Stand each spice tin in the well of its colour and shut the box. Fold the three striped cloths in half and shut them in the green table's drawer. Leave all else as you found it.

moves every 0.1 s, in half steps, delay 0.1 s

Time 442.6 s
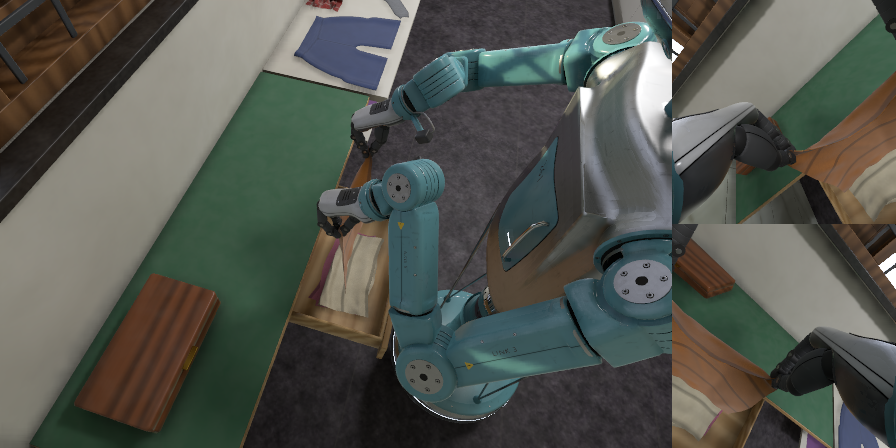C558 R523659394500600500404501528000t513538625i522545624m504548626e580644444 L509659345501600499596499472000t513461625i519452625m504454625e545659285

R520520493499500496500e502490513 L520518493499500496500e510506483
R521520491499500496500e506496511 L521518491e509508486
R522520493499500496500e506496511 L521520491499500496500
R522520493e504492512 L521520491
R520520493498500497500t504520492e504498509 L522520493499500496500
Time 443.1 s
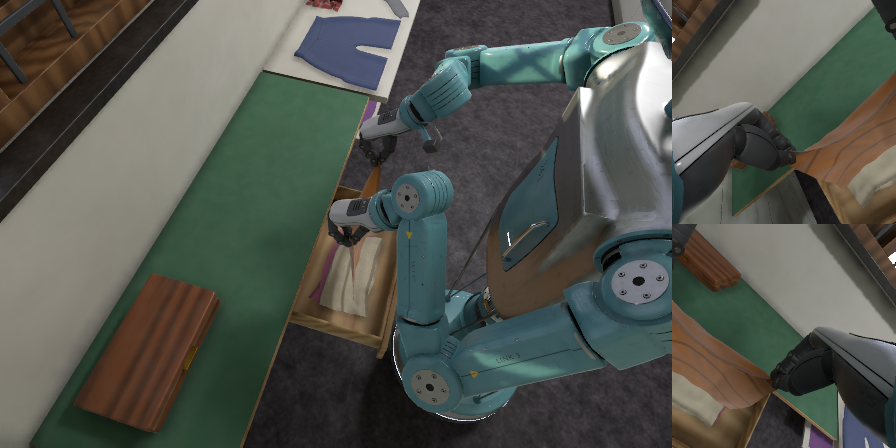C558 R528664392503600499404503528000t513538625i522545624m504548626e581643447 L514664343503600499596496472000t513461625i519452625m504454625e547661281

R520522493499500496500 L522522493
R522522493499500496500 L520522493498500497500
R521520491499500496500 L520520493
R521522494 L521522494499500496500
R518524494498500497500 L521524494
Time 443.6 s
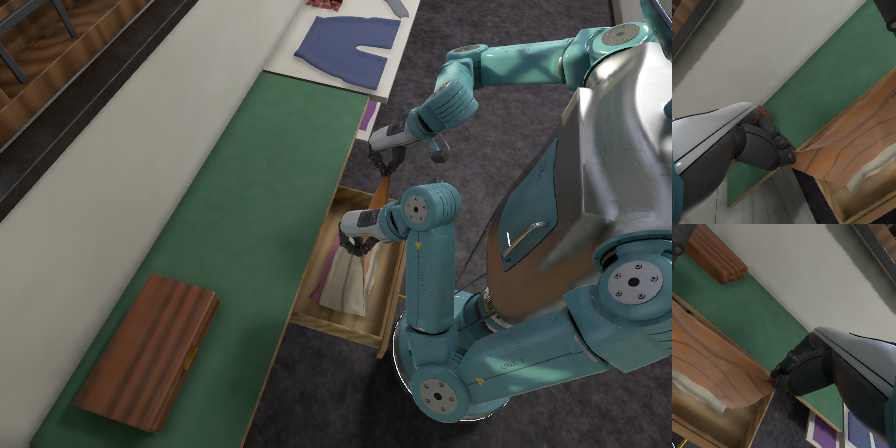C558 R534670390507600498404507528000t513538625i522545624m504548626e583645448 L520670341506600498596493472000t513461625i519452625m504454625e552665278

R518524494 L518524494
R518524494500500497500 L518524494499500498500
R515526496500500497500 L516526495499500496500
R510528497499500496500 L512528496499500496500
R504528499 L504530499
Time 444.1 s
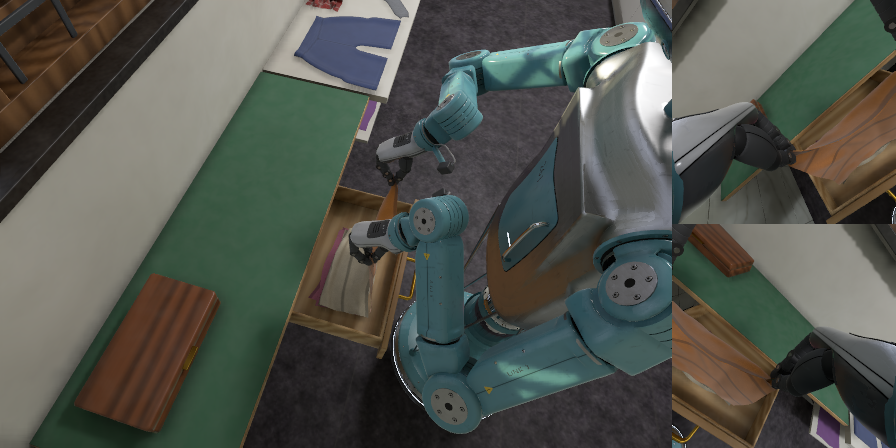C558 R539676389509600498404509528000t513538625i522545624m504548626e586648448 L525676340509600498596491472000t513461625i519452625m504454625e556667275

R498528501 L496530501
R492530503 L490528503
R486528505 L486526505
R482526506 L484526505
R481524504 L482524503
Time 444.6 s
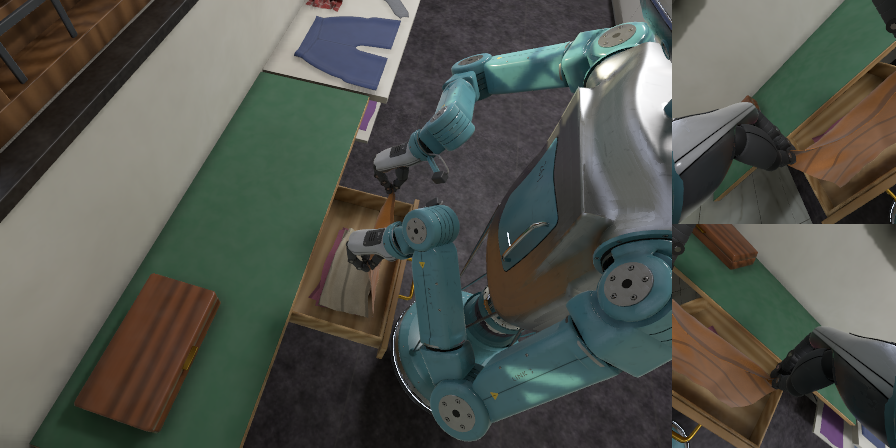C558 R538684389510599497405511528000t513538625i522545624m504548626e588651448 L523684340510599497595490472000t513461625i519452625m504454625e559668273

R481522504 L481522504
R479522506 L479522506
R479522506 L478522507
R479522506e498496501 L479522506
R479522506 L479522506
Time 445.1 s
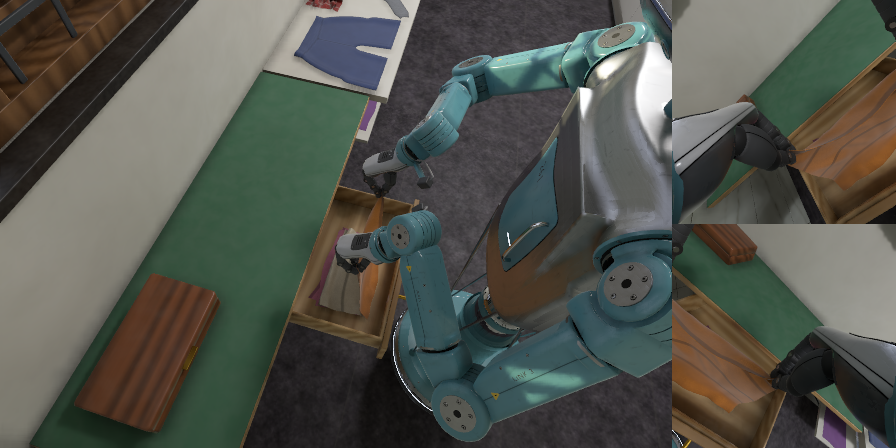C558 R532690391510599497405511528000t513538625i522545624m504548626e589652447 L518690341510599497595490472000t513461625i519452625m504454625e560669273

R479520509 L480522507
R482520506 L482520506
R484516505 L484516505
R490512503 L488512504
R494508502 L494506502
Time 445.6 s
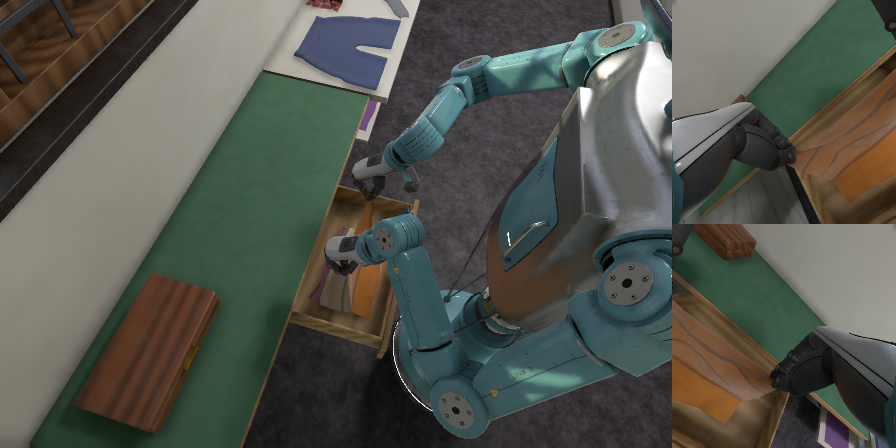C558 R527696392510599497405511528000t513538625i522545624m504548626e588652447 L513696343510599497595490472000t513461625i519452625m504454625e559669274

L497502500
hold
hold
hold
hold
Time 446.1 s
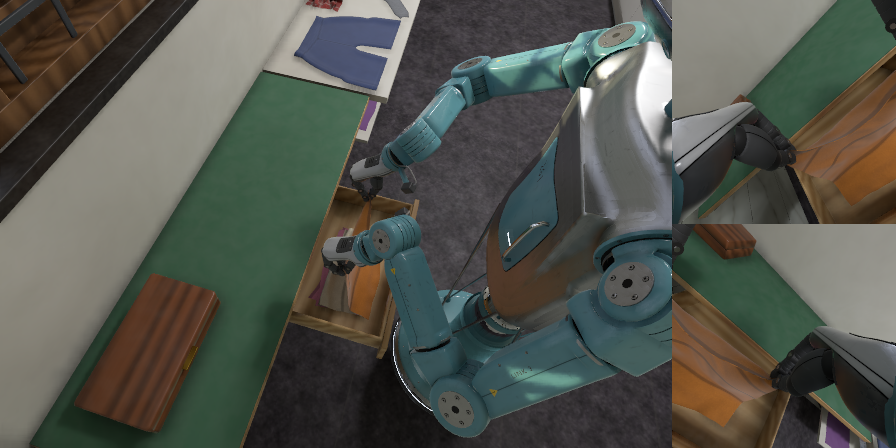C558 R526697393510599497405511528000t513538625i522545624m504548626e589652447 L512697343510599497595490472000t513461625i519452625m504454625e559669274

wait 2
R496500501 L497500502
R494500502 L492500503
R488498504 L488500504
R484498505 L481498504
R479498506 L475498507
R475498507 L474498509
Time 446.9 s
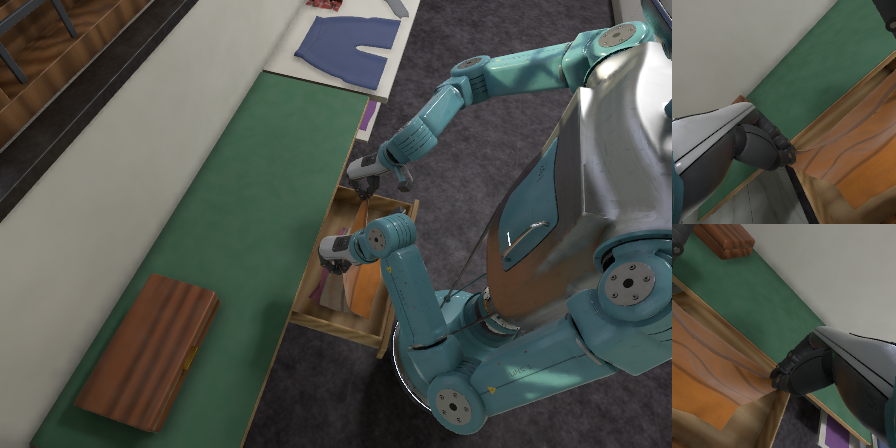C558 R524697393510599497405511528000t513538625i522545624m504548626e587651446 L509696344510599497595490472000t513461625i519452625m504454625e557668276

R473498508 L473498511
R476498508 L472498509
R476498508498500501500 L470498507
R476498508 L472498509
R478498507 L476498508
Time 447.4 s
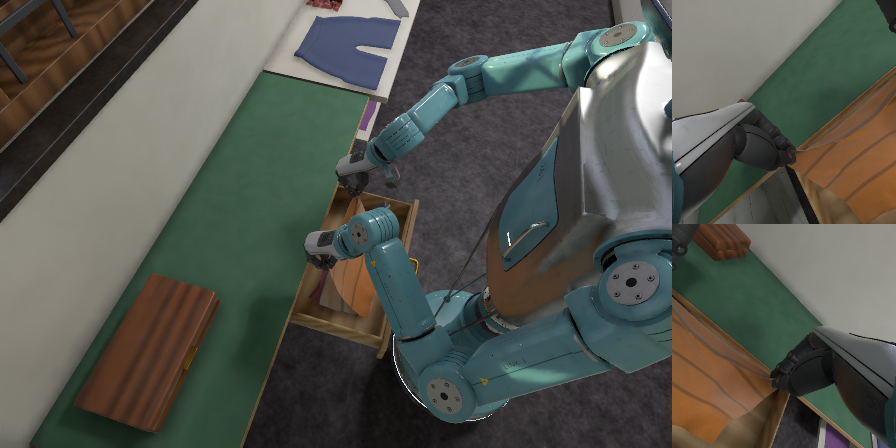C558 R517696396510599497405511528000t513538625i522545624m504548626e585650445 L501696347510599497595490472000t513461625i519452625m504454625e553666280

R482498506 L479498506
R488498504 L485500504
R491498502 L491500504e491492502
R496500501
hold
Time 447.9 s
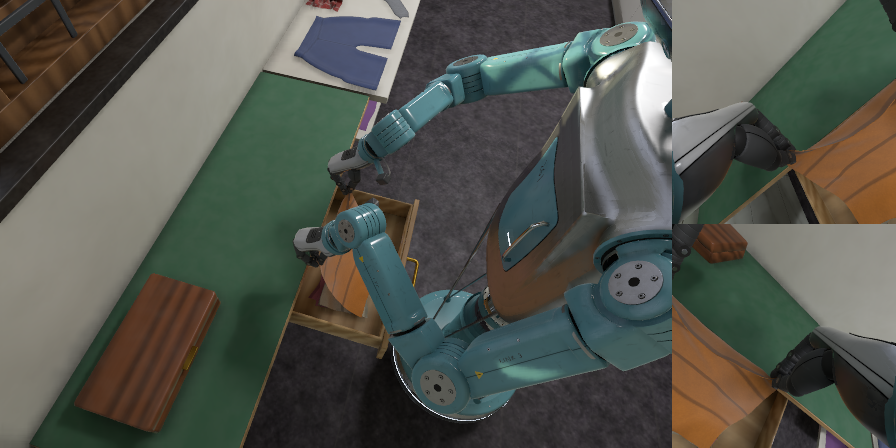C558 R513696397510599497404510528000t513538625i522545624m504548626e584649444 L497696348510599497595490472000t513461625i519452625m504454625e551665282

hold
hold
hold
hold
R498504501 L499504498
R498508501 L497508500
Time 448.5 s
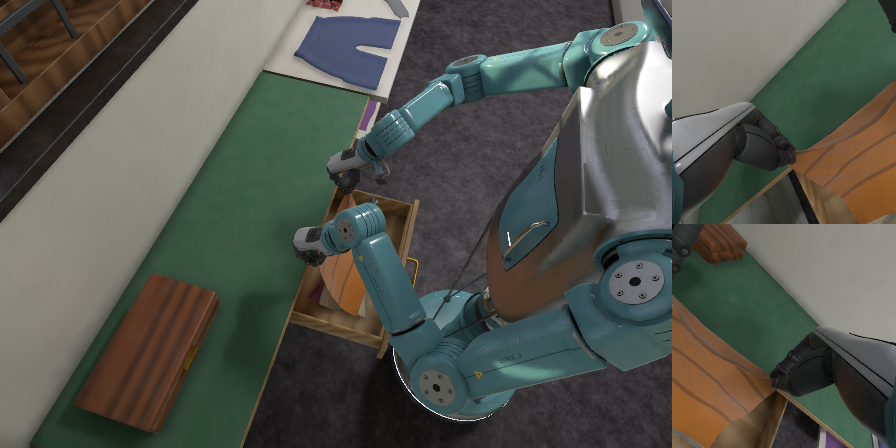C558 R513696397510599497404510528000t513538625i522545624m504548626e584649444 L497696348510599497595490472000t513461625i519452625m504454625e551664281

R496514501501500502500 L496516501
R494522502 L496522501
R492528503501500502500 L494528502501500502500
R493532500501500502500 L494532502501500504500
R493534500501500504500 L494534502
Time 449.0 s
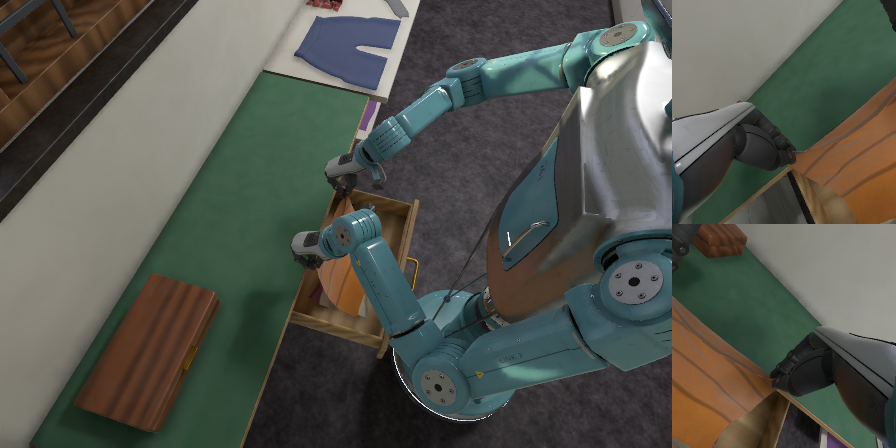C558 R511701397509600497404509528000t513538625i522545624m504548626e584651443 L495701348509600498596491472000t513461625i519452625m504454625e552665282

R491534502e502506496 L494534502501500502500
R492534503502500503500 L494534502502500503500
R492532503502500503500 L494534502501500504500
R496534501501500504500 L493532500501500504500
R497534502501500504500 L496534501501500504500
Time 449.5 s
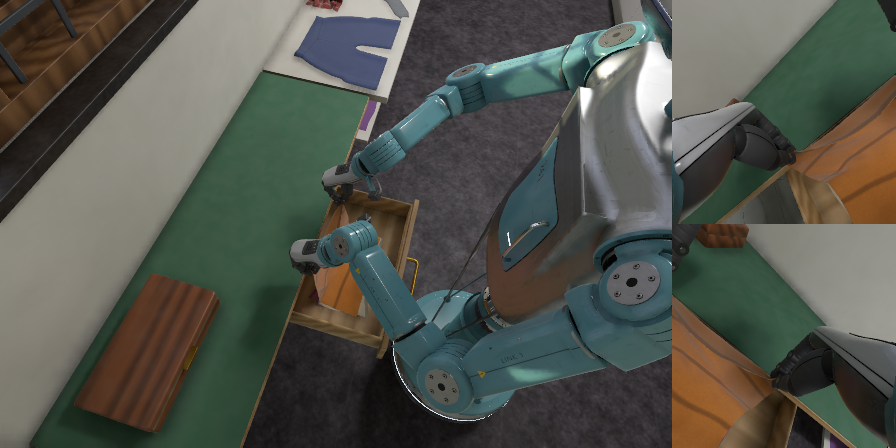C558 R509711398505600499404505528000t513538625i522545624m504548626e585654440 L493711349506600498596494472000t513461625i519452625m504454625e555667282

R501534502501500504500 L502534499501500504500
R506530498501500504500 L508532497501500504500
R515528494502500506500 L515528496502500506500
R522524493502500506500 L522524493502500506500
R527522492500500507500 L527522492502500506500
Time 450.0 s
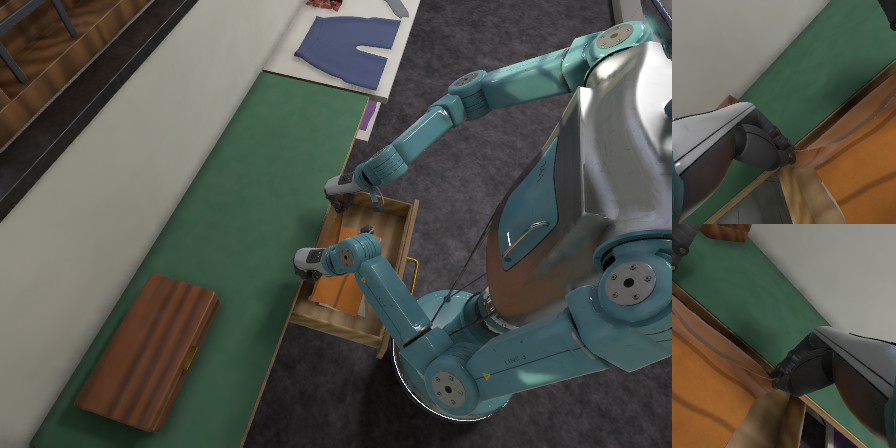C558 R512719397501600500404501528000t513538625i522545624m504548626e589658439 L496720348501600499596499472000t513461625i519452625m504454625e560670280

R527522492500500507500 L527522492502500506500
R527524492502500506500 L527524492502500506500
R525524493502500506500 L525522493502500506500
R527524492501500504500e517510502 L525522493502498506500
R527522492501500504500 L526522491502500506500
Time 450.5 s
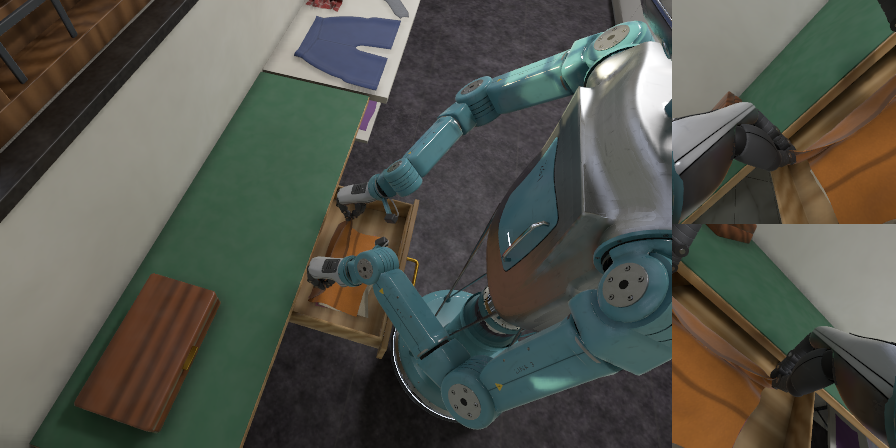C558 R519726395495600501404495528000t513538625i522545624m504548626e595662440 L503726346496600501596505472000t513461625i519452625m504454625e567673276

R525522493502500506500 L526524491501500504500
R525524493 L525526493501500504500
R525526493502500503500 L525526496501500504500e519506488
R522526493501500504500 L524526495501500504500
R522524493501500504500 L520524493
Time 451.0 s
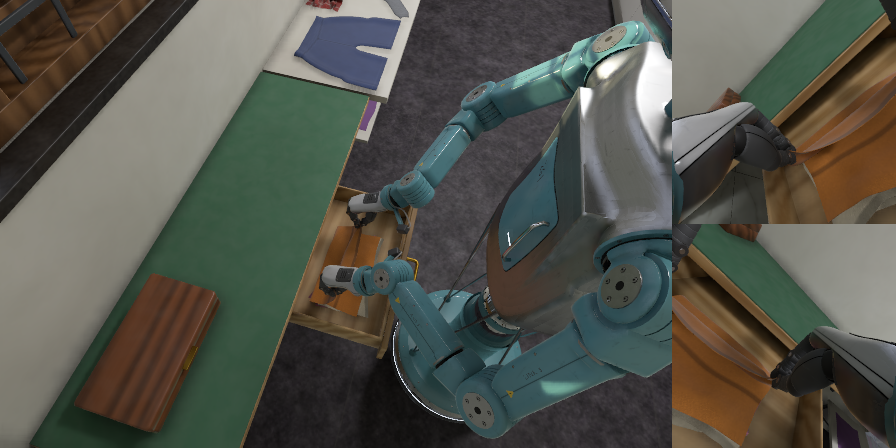C558 R525732393491600503404490528000t513538625i522545624m504548626e600666439 L509732344491600502596509472000t513461625i519452625m504454625e573675273

R519522496501500504500 L520522493502500503500
R516518495 L516518495
R512514496501500502500 L513514498500500503500
R509510498 L509508498
R504506499 L506506498
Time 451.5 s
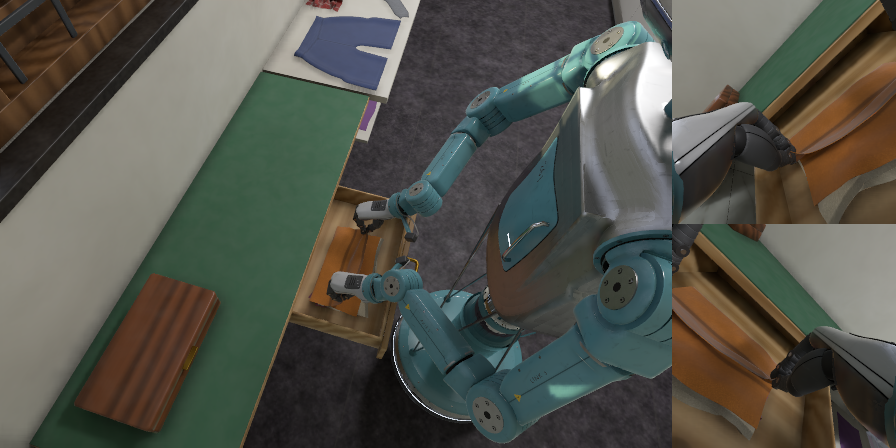C558 R529736392489599504405488528000t513538625i522545624m504548626e603668438 L513737343489599503595512472000t513461625i519452625m504454625e577676272

hold
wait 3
R502502499 L500500500
R503504500 L502502499
R504506499 L504506499501500502500
R506506498500500503500 L507508500
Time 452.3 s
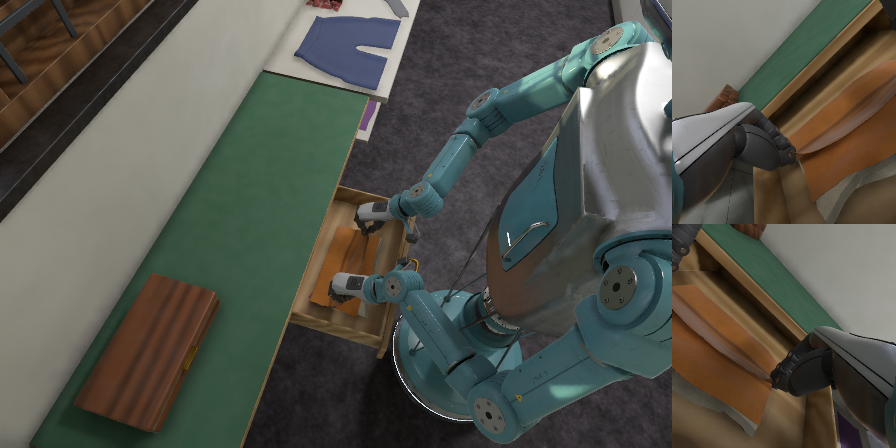C558 R529737392489599504405488528000t513538625i522545624m504548626e603668437 L514737343489599503595512472000t513461625i519452625m504454625e578676272

R508508497 L507508500
R509510498 L509508498
R507508500 L509508498
R506508498 L507510500
R508508497 L506510498501500502500
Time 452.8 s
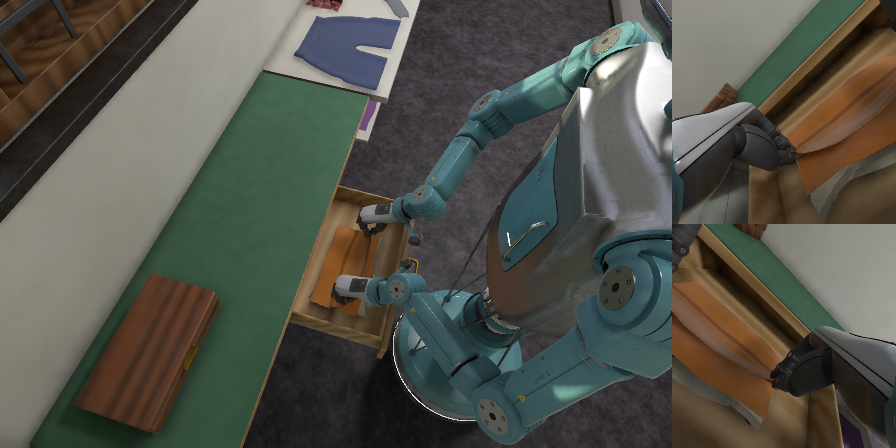C558 R531739392487599503405487528000t513538625i522544624m504548626e605669437 L516739343488599504595512472000t513461625i519452625m504454625e580677272

R508510497 L506508498
R509510498e499500498 L508508497
R509510498501500502500 L509508498
R506508498 L507508500
R508508497 L507508500
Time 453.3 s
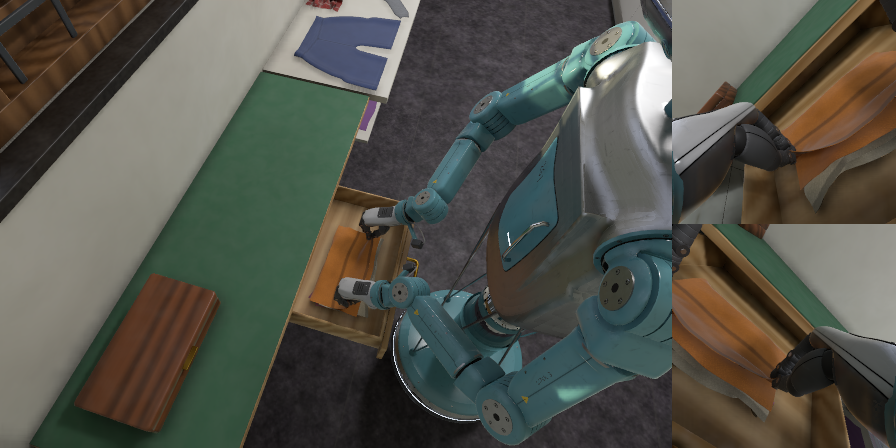C558 R533742391487599504405486528000t513538625i522544624m504548626e606670436 L518742342487599504595513472000t513461625i519452625m504454625e582677272

R506508498 L509508498
R506508498 L506508498501500502500
R504506499 L503506498
L502504499
hold
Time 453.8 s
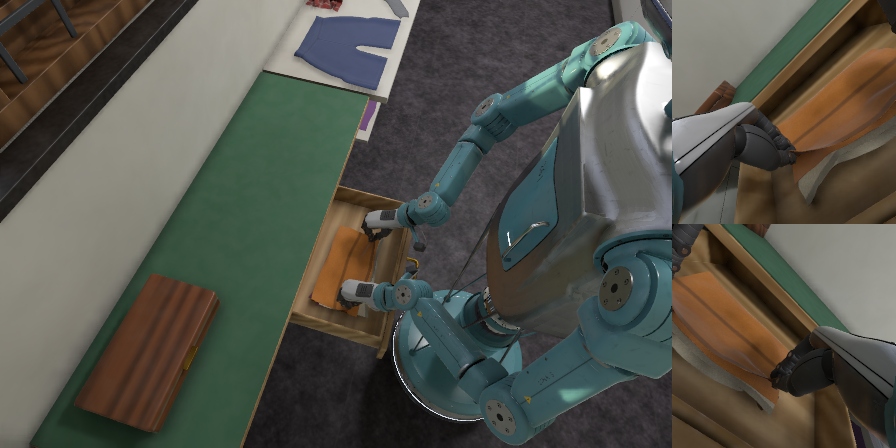C558 R535744390487599504405486527000t513538625i522544624m504548626e606670435 L519743342487599505595514472000t513461625i519452625m504454625e583678272

R500500500
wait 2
Rt504516494i498495497m500497497 L500498500499500498500t504483494i500509496m500502498
R500498500499500498500t503500498i500513503m500511500 Lt503500498i502493501m500488501
R500498500498500497500t503484500i501523503m500523500 L500498500498500497500t502517500i502479502m500478502
R498498501499500496500t503478500i500524501m500525500 L500498500499500496500t502521500i501474502m501477501
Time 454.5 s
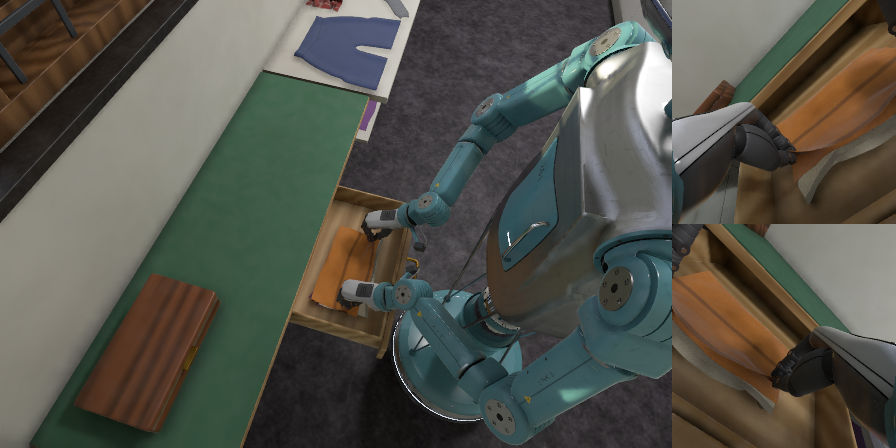C558 R535744391488599503405487528000t514539623i521552625m504554625e606670436 L519743342488599504595513472000t513463624i520450625m504447625e583678272

R499498498499500496500i500518500m500518500 L498496501499500496500t501519500i500478499m501486499
R499496498499500496500t500491500i499511499 L497498500499500496500t500509500i500488498m500490499
L498498501499500496500
R500500500499500498500
R500500500i500501500
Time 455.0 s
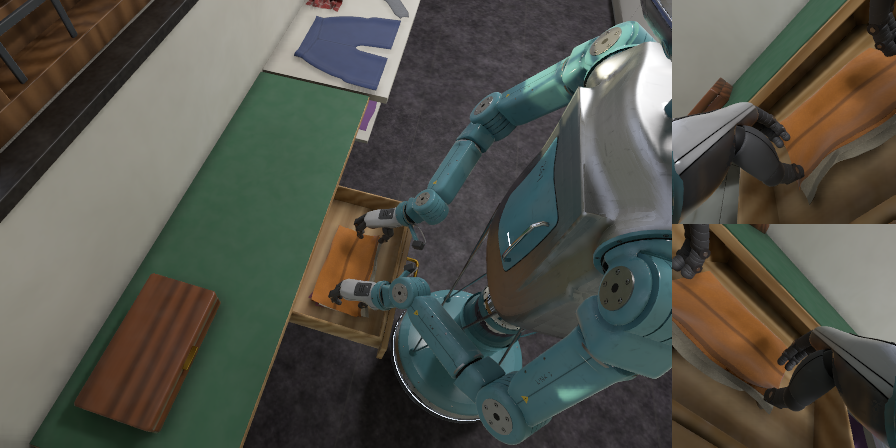C558 R535743390491600502404490528044t515517624i521575626m504576626e606670436 L519743342492600503596509472043t515483625i521424625m504425625e581677272

Lm500499500
hold
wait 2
R502500503 L500500497
R504500509 L500500493
R508498517 L498498487
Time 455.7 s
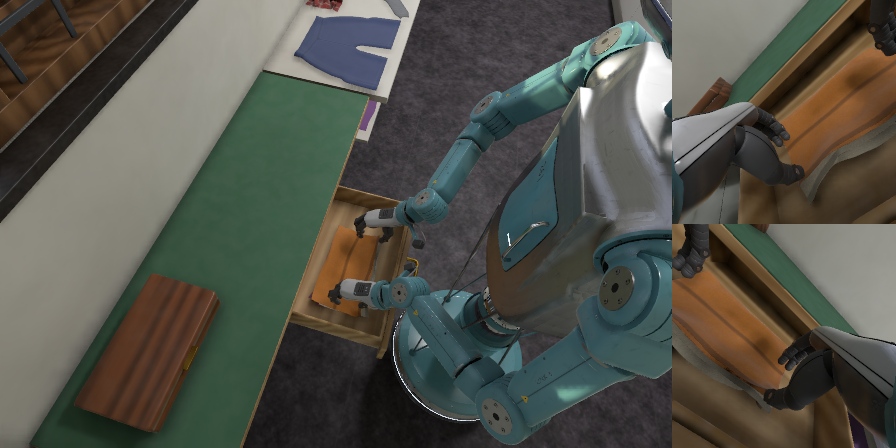C558 R535743391491600502404491528044t515517624i521576626m504576626e606670437 L519743341492600503596509472044t515483625i521424625m504424626e581677271

R510494523 L497494482498500501500
R508486527500500497500 L496488478
R506476528 L496482478
R499462521499502496500 L495472484
R494452515499500496500e488478527 L496466491
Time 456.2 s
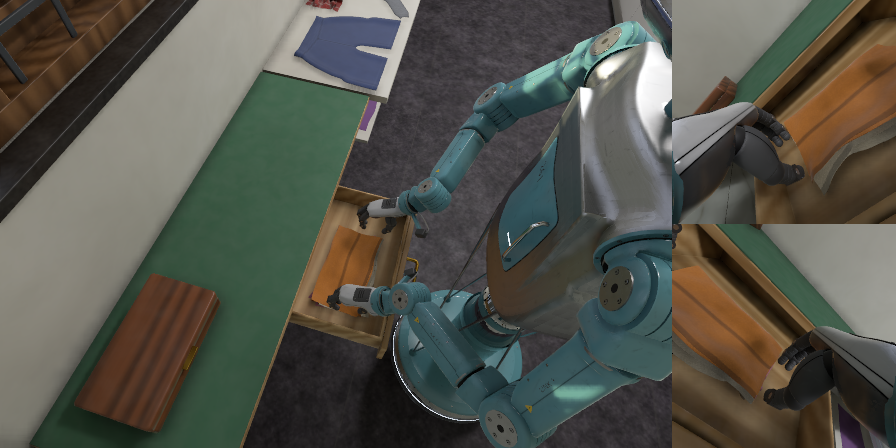C558 R537738398493600502404493528044t515517624i521576626m504576626e608667443 L518739336491600502596509472044t515483625i521424625m504424626e581676266

R490448513499498496500 L496462495e487490482
R488446514499498496500 L496462495
R490448517499498496500 L498462494500504500500
R493448518499496496500 L500462490501506502500
R492448519499494496500 L502462489500508503500
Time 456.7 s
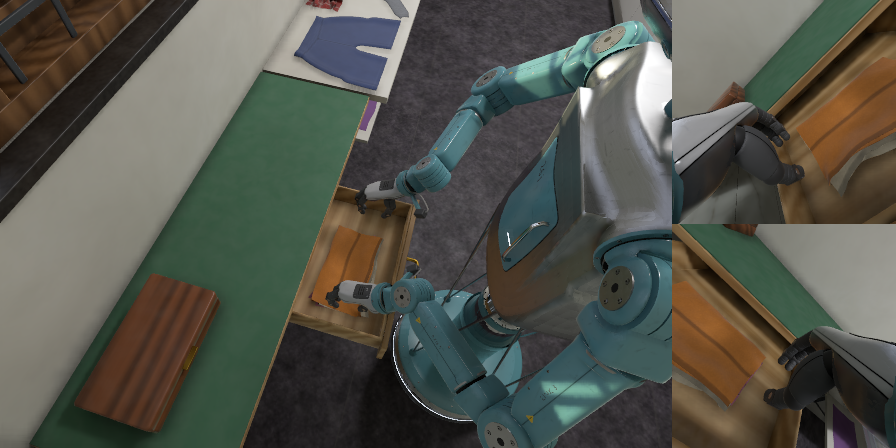C558 R535725401496600501404496526044t515517624i521576626m504577626e606662449 L517729335491600503595509470044t515483625i521424625m504424626e579673262

R492448519500494497500 L505464486500510503500
R492448519500496497500 L505464486502510503500
R493450520498496497500e491468527 L505464486502510503500
R493454518498496497500 L503466488501508504500
R494460515500496497500 L502472489501508502500
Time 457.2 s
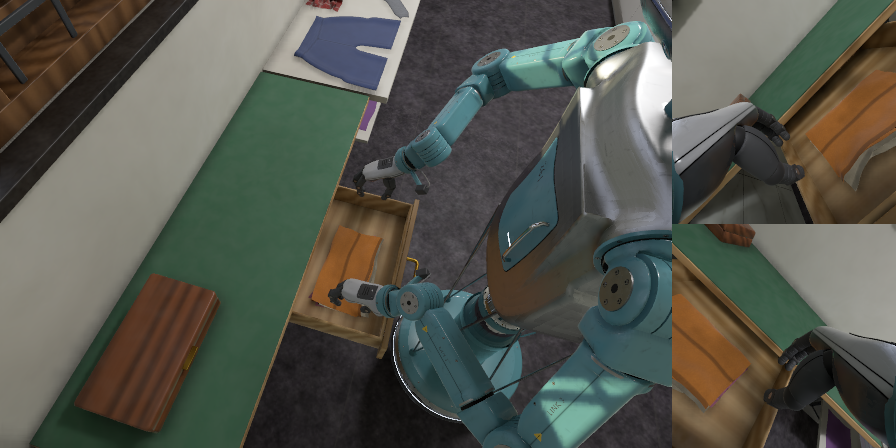C558 R533711406499600500402499522044t515517624i521576626m504577626e604654457 L518719331488599505592513462044t515483625i521424625m504424626e578669254

R496472511500496497500 L501480492
R498482507 L501488494501502502500
hold
L501498502500502500500
L501500502
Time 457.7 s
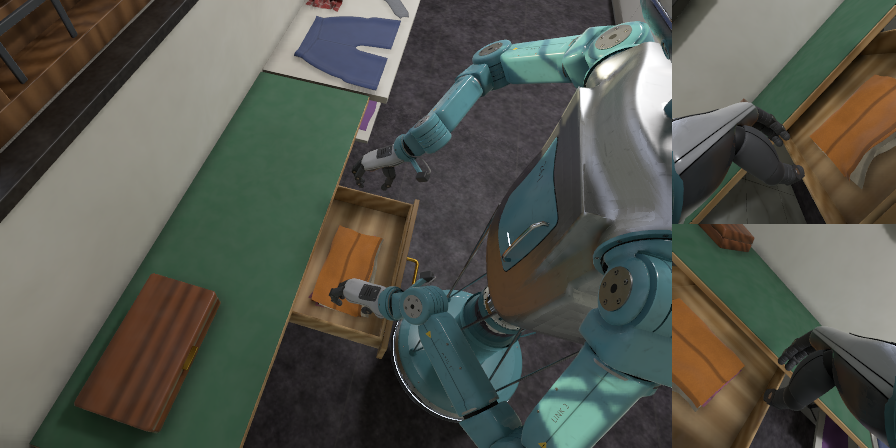C558 R532705408500600500402500520044t515517624i521576626m504577626e604650460 L519716330487599506590514460044t515483625i521424625m504424626e577667250

L500500500
L502500499t500502500i500498501m500498500
L506500495t500508500i500492501m500492500
L513502490501504502500t500513500i500487500m500487500
L525502483502510503500t500517500i500484500m500484500
L535502476505514506500t500518499i500483499m500483499
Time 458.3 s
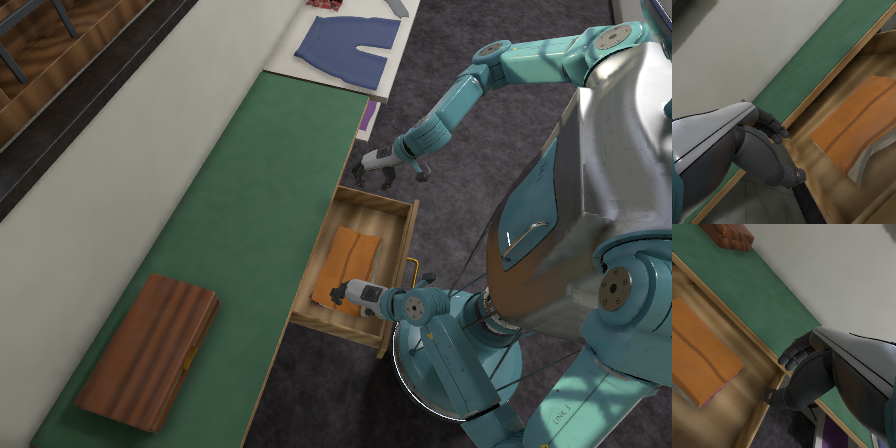C558 R532706408500600500402500520044t515517624i521576626m504577626e604650460 L521716329487599507589515457064t515492625i521413626m504413626e579665247

L545502471505516506500
L553502467505518506500m500494500e529456445
L555502466506520508500t500502500e529452445
L555504463506520508500e533452450
L555504463506518508500e536454455
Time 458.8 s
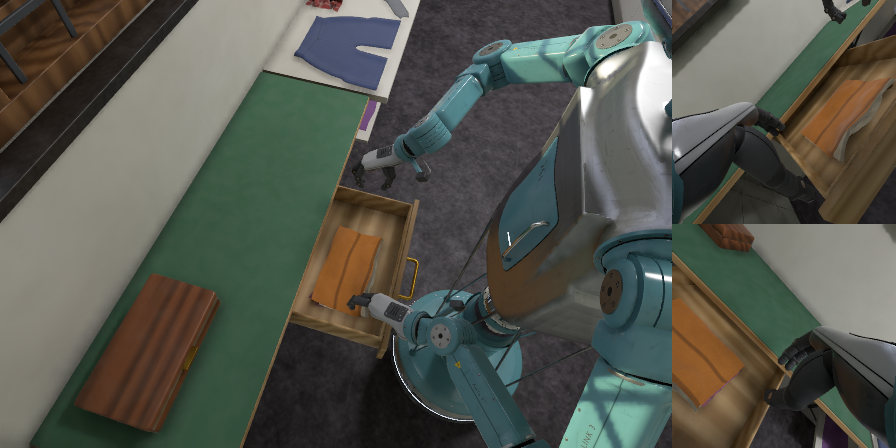C558 R532706408500600500402500520044t515517624i521576626m504577626e604650460 L532716322482597513581522446093t515508624i521399625m504399625e585656235

L553502465506518508500
L555504466506520508500
L555506466506520508500
L553512470509520508500
L549522478511522512500
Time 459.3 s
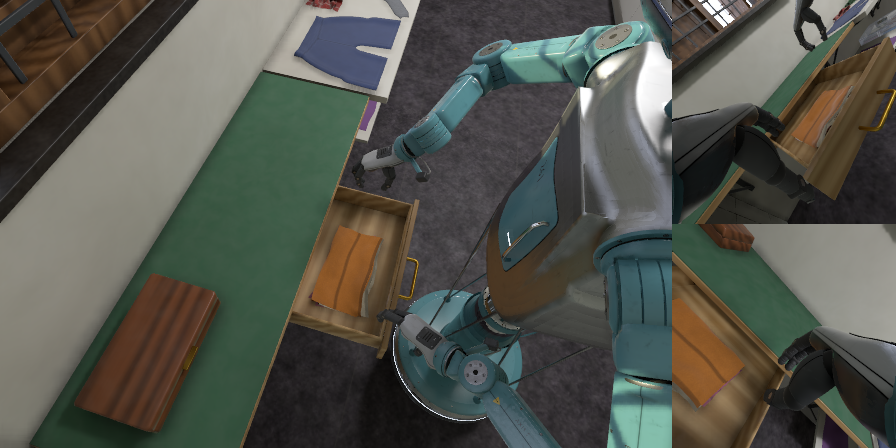C558 R532706408500600500402500520044t515517624i521576626m504577626e604650460 L548717312477595524566533433093t515508624i521399625m504399626e601644225

L544538485512522513500
L539550488513520510500
L535556496513518510500
L528558504513516510500
L518558511509510506500
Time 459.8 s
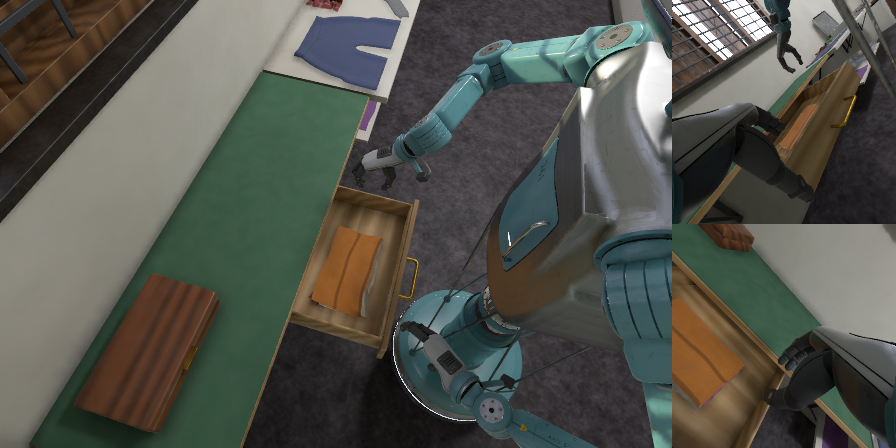C558 R532706408500600500402500520044t515517624i521576626m504577626e604650460 L559728309474588539549547427093t515508624i521399625m504399626e630656244

L511558514
L506560518
L503560518
L498556514
L494552509
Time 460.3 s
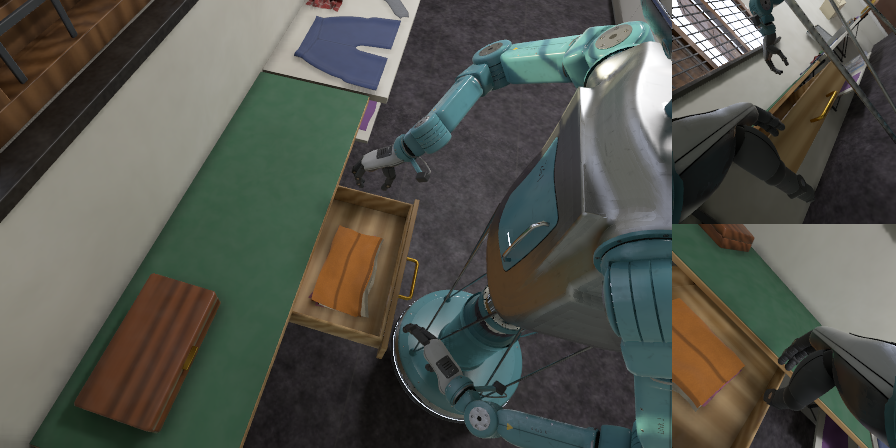C558 R532706408500600500402500520044t515517624i521576626m504577626e604650460 L561744313473586542546550427093t515508624i521399625m504399626e628666255

L492542506
L492532503
L494522502
L496514501
hold
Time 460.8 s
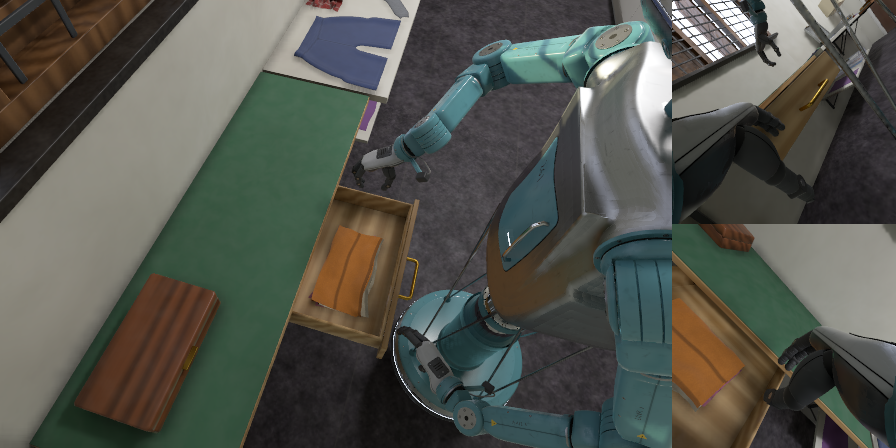C558 R532706408500600500402500520044t515517624i521576626m504577626e604650460 L559754314473587542546550427093t515508624i521399625m504399626e623671261

hold
hold
L498500501
L496500501
L494500502
L492500503
